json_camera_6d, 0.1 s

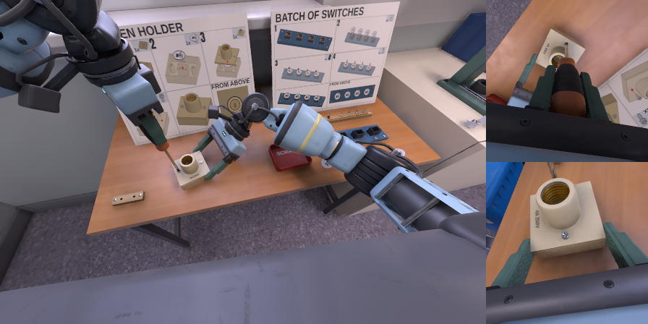R -113 1 475, -71 65 27, -49 -73 47, 86. L -175 -57 327, 1 54 84, -71 -59 38, 29. Camera 427, 0 -54 -84
{"right": {"position": [-0.113, 0.001, 0.475], "rotation": [-0.500, -0.207, -0.841, -0.490, -0.733, 0.472], "gripper": 0.086}, "left": {"position": [-0.175, -0.057, 0.327], "rotation": [-0.701, 0.602, -0.382, -0.713, -0.587, 0.383], "gripper": 0.029}}

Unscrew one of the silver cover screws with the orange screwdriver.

{"right": {"position": [-0.113, 0.001, 0.475], "rotation": [-0.500, -0.207, -0.841, -0.489, -0.734, 0.471], "gripper": 0.077}, "left": {"position": [-0.176, -0.054, 0.329], "rotation": [-0.367, 0.785, -0.499, -0.930, -0.306, 0.202], "gripper": 0.000}}
